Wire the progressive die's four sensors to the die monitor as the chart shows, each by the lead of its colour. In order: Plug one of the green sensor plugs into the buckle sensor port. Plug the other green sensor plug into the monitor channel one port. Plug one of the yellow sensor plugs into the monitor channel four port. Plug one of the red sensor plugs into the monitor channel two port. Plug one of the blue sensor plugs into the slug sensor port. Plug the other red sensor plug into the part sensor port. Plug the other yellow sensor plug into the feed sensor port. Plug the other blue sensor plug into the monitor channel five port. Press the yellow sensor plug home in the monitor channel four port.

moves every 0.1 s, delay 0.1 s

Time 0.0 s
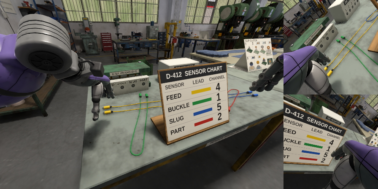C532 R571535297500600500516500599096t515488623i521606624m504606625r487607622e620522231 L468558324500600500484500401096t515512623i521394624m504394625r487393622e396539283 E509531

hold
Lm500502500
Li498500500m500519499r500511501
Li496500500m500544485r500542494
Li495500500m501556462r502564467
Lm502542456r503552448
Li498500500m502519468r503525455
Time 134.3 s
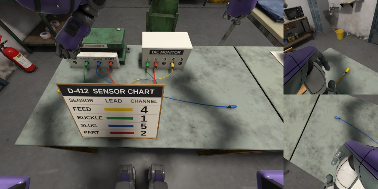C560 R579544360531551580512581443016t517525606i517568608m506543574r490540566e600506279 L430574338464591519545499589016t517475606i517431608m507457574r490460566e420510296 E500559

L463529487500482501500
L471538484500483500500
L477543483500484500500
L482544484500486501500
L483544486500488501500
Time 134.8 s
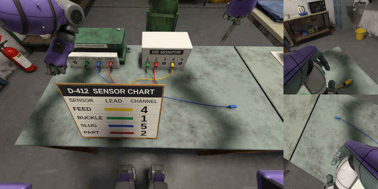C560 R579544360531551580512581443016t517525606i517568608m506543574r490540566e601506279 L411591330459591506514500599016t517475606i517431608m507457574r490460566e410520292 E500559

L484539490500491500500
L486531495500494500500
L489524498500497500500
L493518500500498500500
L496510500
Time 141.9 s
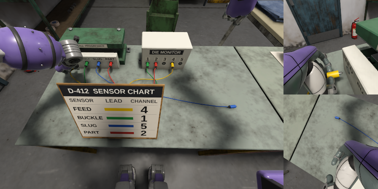C560 R579544360531551580512581443016t517525606i517568608m506543574r490540566e601506279 L405615356498593538600500507003t517466606i520443608m507455562r489456555e400531285 E500559

hold
L500500500500501500500
L500500502501502500500
L500500505503502500500
L499500506504503500500
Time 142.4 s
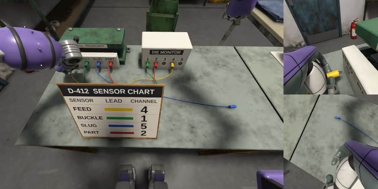C560 R579544360531551580512581443016t517525606i517568608m506543574r490540566e601506279 L405615357498592538600500506003t518467607i518443608m507454562r489456556e400531285 E500559

L499500506503503500500
L500500505
L501500504501500500500
L500500504
L500500504
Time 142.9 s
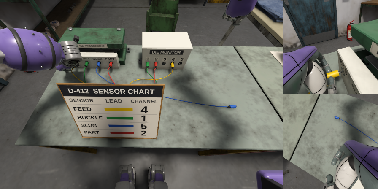C560 R579544360531551580512581443016t517525606i517568608m506543574r490540566e600506279 L405615360499591542600500502003t518467607i518443608m507454562r489456556e400532285 E500559

L500500504
L500500504t501491495i502510494
Lt502489494i503512493
Lt502487493i503513492
Lt502485492i502515491
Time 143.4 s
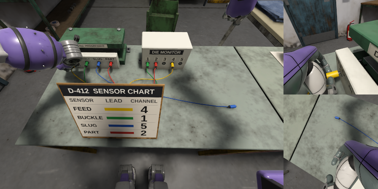C560 R579544360531551580512581443016t517525606i517568608m506543574r490540566e601506279 L405615361499591542600500503003t517466606i521443608m507454562r489456556e400532286 E500559

Lt503484491i501517489
Lt504482489i504518488
hold
L501500504
L501500507
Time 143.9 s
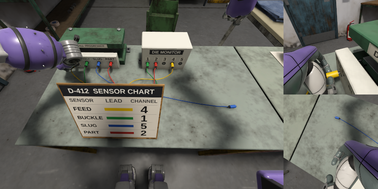C560 R579544360531551580512581443016t517525606i517568608m506543574r490540566e601506279 L405615361499590543600499503002t517466606i518443608m507454562r489456556e401532286 E500559

L502499510
L502499511500499500500
L502498513
L503499514
hold
